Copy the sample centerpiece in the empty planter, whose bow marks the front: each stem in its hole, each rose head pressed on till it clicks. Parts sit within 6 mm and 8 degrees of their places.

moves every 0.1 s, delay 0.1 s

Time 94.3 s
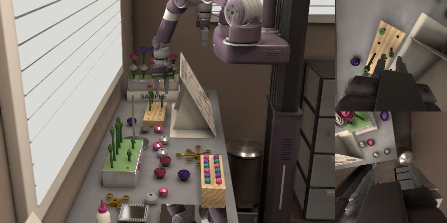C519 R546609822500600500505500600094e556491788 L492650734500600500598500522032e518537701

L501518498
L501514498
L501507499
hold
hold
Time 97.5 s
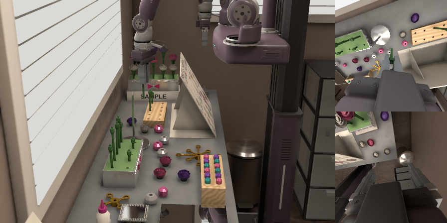C519 R546609822500600500505500600094e556491788 L475611657500600501542499591013e510494650

L489480448499482500500
L489482447499482500500
L489487448499483499500
L490504452499484499500
L491523459499487500500
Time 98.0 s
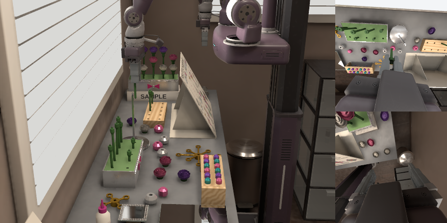C519 R546609822500600500505500600094e556491789 L469605630501600501512499599013e510493635

L494540474499491501500
L498548488
L501549496
L501544499
L501536499
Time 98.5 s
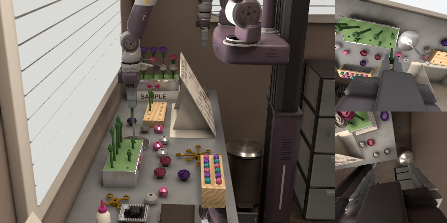C519 R546609822500600500505500600094e556491788 L468628624501600500504500600013e500510629

L501529499
L501521499
L501514499
L501507499
hold
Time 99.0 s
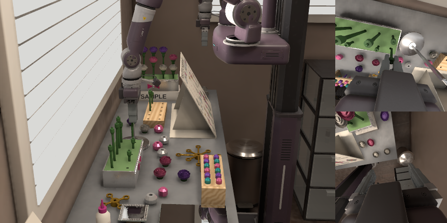C519 R546609822500600500505500600094e556491788 L468639623500600500505500600013e497518629

hold
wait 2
L505503498
L508506497
L507506497
L503505498
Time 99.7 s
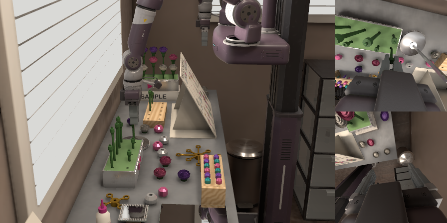C519 R546609822500600500505500600094e556491789 L469640623500600500505500600013e497520628

L501505499
L501505499
L501506499
L501508499
L501506499
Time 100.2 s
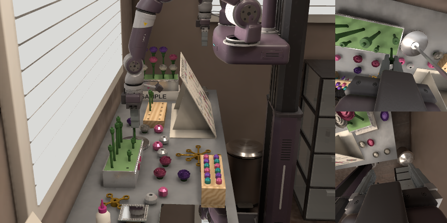C519 R546609822500600500505500600094e556491788 L470644623500600500505500600013e496523628

hold
hold
L501505500499500501500
L502513501498500501500
L502520501498500501500
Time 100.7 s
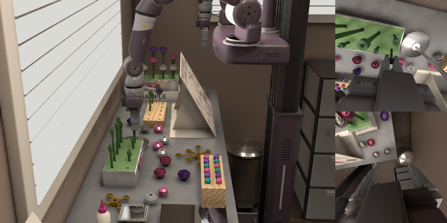C519 R546609822500600500505500600094e556491788 L470647623499600499505501600013e496526628

L501521500
L501517499
L501510499500500500519
L501504499
hold
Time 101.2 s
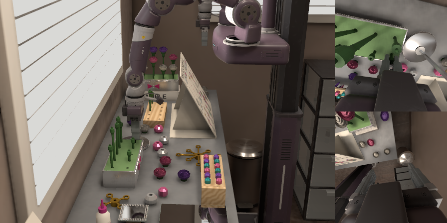C519 R546609822500600500505500600094e556491788 L470655623499600498505502600032e494533628

L501499500
hold
hold
hold
hold
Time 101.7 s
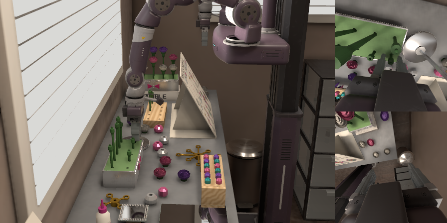C519 R546609822500600500505500600094e556491788 L470655623499600498505502600032e494533629

hold
L501495499
L501489499
L501481500
L501474500
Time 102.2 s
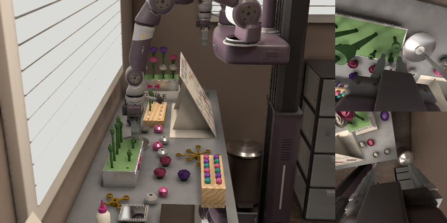C519 R546609822500600500505500600094e556491788 L470652623499600498504502600032e495529629

L501465500
L501458499
L501452499
L501447500
L501444504
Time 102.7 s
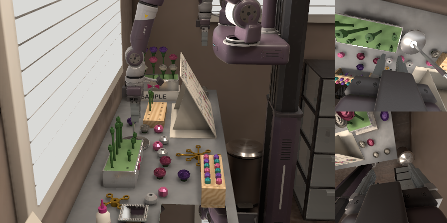C519 R546609822500600500505500600094e556491789 L470631623499600498504502600032e502509630

L502447511500501499500
L504461527501502499500
L506478543501503499500
L507496551501504499500
L507509553501505499500
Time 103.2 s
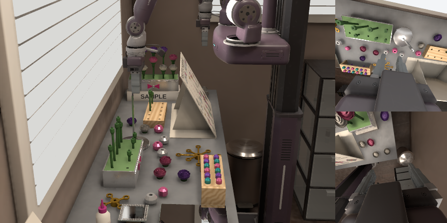C519 R546609822500600500505500600094e556491788 L472611637499600498508502600032e509495641

L507515554501505499500
L507515554501504500500
L508515553501504500500
L507515554501504500500
L507515554501504500500
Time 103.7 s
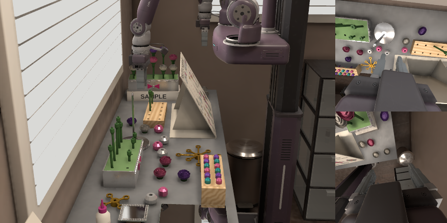C519 R546609822500600500505500600094e556491788 L474619666499600498515502599032e508502660

L507515554502504500500
L507516554502504500500
L507516554502505500500
L508515554501505500500
L508515553501504500500
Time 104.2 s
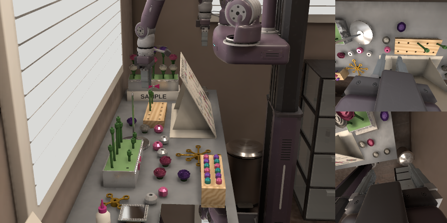C519 R546609822500600500505500600094e556491788 L477627695500600499523501597032e509512678

L506514549502504500500
L506512544502503500500
L505510537502503500500
L504508530
L504506521501502500500
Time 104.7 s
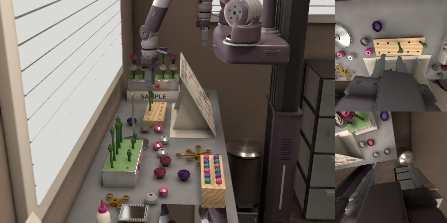C519 R546609822500600500505500600094e556491788 L480634718500600499529501596032e512522690

L503504514
L502502506
hold
hold
hold
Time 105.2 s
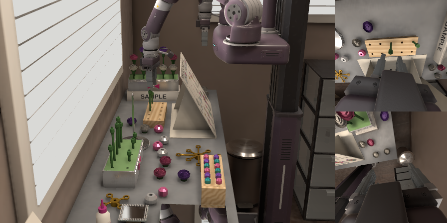C519 R546609822500600500505500600094e556491788 L481635723500600500530500595032e513524692

hold
L500506499
L499513498
L499519498
L499521498
L500518498
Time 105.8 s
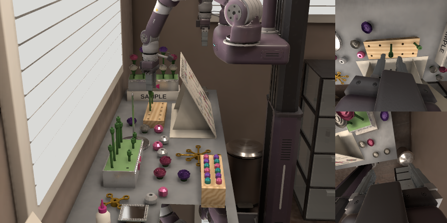C519 R546609822500600500505500600094e556491788 L480642723500600500530500595032e511531693

L501513499
L501506499
hold
hold
L501499499500500500468
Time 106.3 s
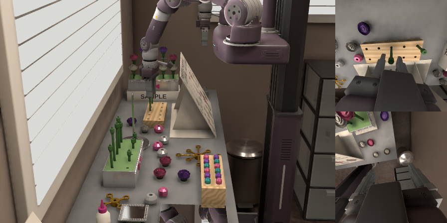C519 R546609822500600500505500600094e556491788 L480646723500600500530500595032e511534693

hold
hold
hold
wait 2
L501493499
L501485499
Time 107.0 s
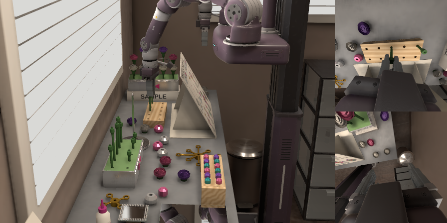C519 R546609822500600500505500600094e556491788 L480646723500600500530500595013e511534693

L501475499
L501467499
L501460499500500500500
L501456499
L500450498
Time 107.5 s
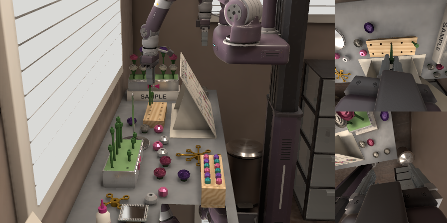C519 R546609822500600500505500600094e556491788 L480628723499600501530499595013e514519691

L500446494
L499446485
L498451474499498499500
L497462461499497499500
L496473451499497499500
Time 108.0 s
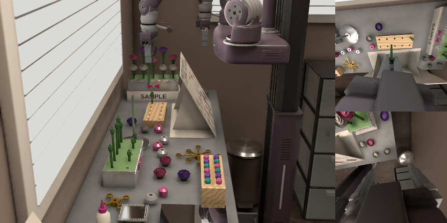C519 R546609822500600500505500600094e556491788 L479603713500600501528499596013e518498680

L495481445499497500500
L494486443499497500500
L494488443499496500500
L495489443499496499500
L495489443499497500500
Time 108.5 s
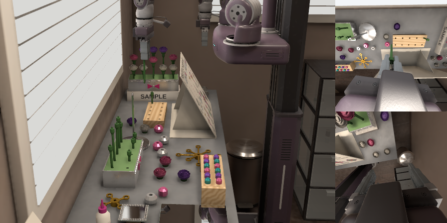C519 R546609822500600500505500600094e556491788 L476595685500600501522499597013e519488663

L494489442499497500500
L494489443499496500500
L494489443499496500500
L494488442499497500500
L495489442499497500500
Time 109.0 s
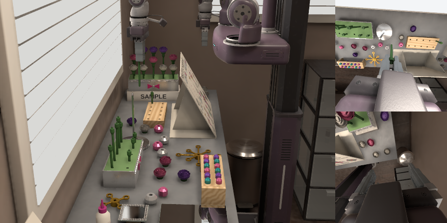C519 R546609822500600500505500600094e556491788 L472589655500600501516499599013e521483647

L495489443499496500500
L494489443499496500500
L494488442499497500500
L494489442499497499500
L494490442499496499500
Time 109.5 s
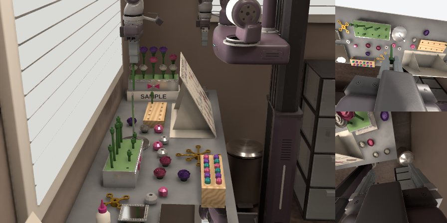C519 R546609822500600500505500600094e556491789 L469584626500600501510499599013e522482634

L494493442499496500500
L495505445499497500500
L495519451499497500500
L497536465
L499549481
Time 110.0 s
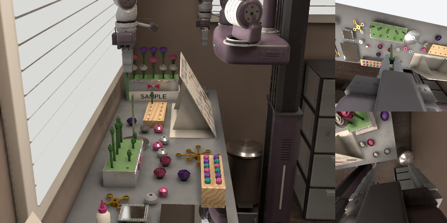C519 R546609822500600500505500600094e556491789 L467590601501600501505499600013e516489620

L500555492
L501556498
L502552500
L502546500
L501539499
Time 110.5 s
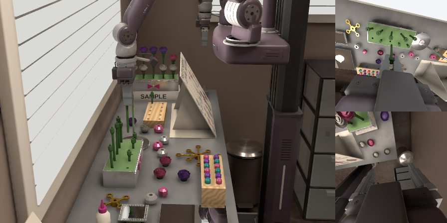C519 R546609822500600500505500600094e556491788 L466617599501600501505499600013e506506615

L501532499
L501523499
L502515500
L502507500
hold
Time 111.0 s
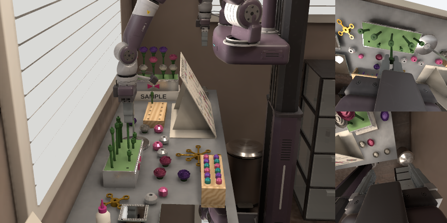C519 R546609822500600500505500600094e556491788 L467629599500600500505500600013e502514614

hold
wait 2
L505503497
L509506495
L508506496
L503505498
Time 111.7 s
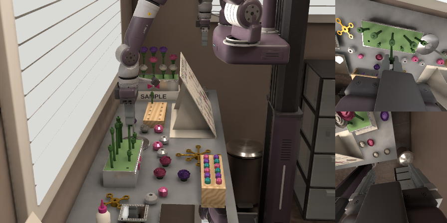C519 R546609822500600500505500600094e556491789 L469630598500600501505499600013e503515613

L501505499
L501505500
L501507500
L501508500
L501506499
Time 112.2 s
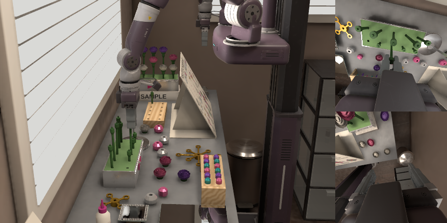C519 R546609822500600500505500600094e556491788 L469634598501600500505500600013e502518612

hold
hold
hold
L500505500
L499513500500500499500
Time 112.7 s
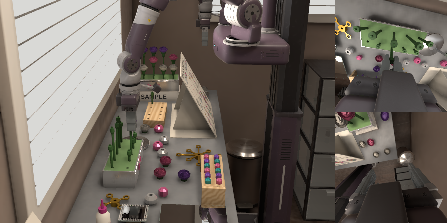C519 R546609822500600500505500600094e556491788 L469636597500600500505500600013e501519612

L500519500
L501521500
L501517499
L501511499499500500519
hold
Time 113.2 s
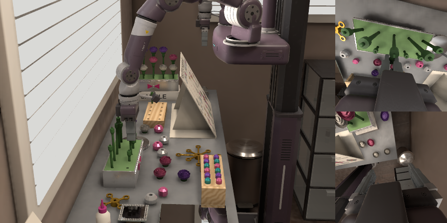C519 R546609822500600500505500600094e556491788 L468645597502600500505500600015e499527612

hold
hold
hold
hold
hold
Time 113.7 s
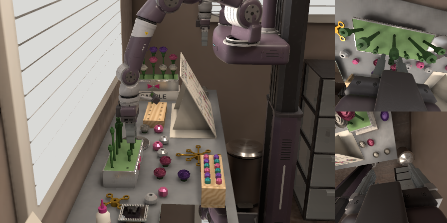C519 R546609822500600500505500600094e556491788 L468645598502600500505500600032e499528612

hold
L501495500
L500489500
L500481500
L501474499
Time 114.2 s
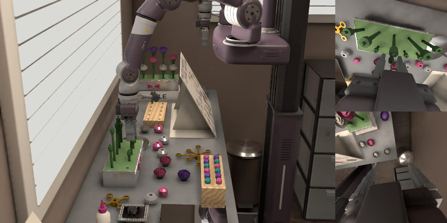C519 R546609822500600500505500600094e556491788 L468641598502600500505500600032e500524612

L501466499
L501460500
L501453500
L501448500
L501446503
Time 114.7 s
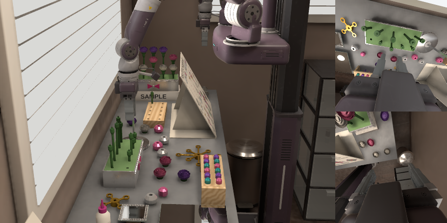C519 R546609822500600500505500600094e556491788 L468619598501600499505501600032e506506615

L502448509501501500500
L504460524501504500500
L505475539501506500500
L506494548501507500500
L506508552502508501500
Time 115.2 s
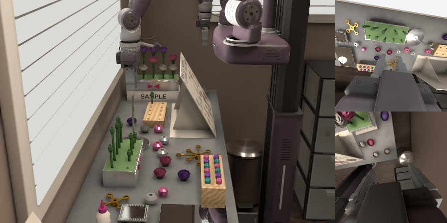C519 R546609822500600500505500600094e556491788 L470602613500600500512500599032e513492625

L506515552502508501500
L506516552501508501500
L507517552501508501500
L507517552502508501500
L507517552502508502500
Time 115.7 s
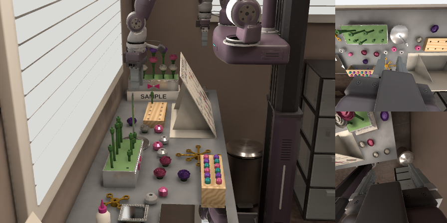C519 R546609822500600500505500600094e556491788 L472611640498600501526500597032e510495640

L506517551502509502500
L506517551502508502500
Re500500499 L507517552502508501500e494511534
L507516552502508501500
L506517552502508502500
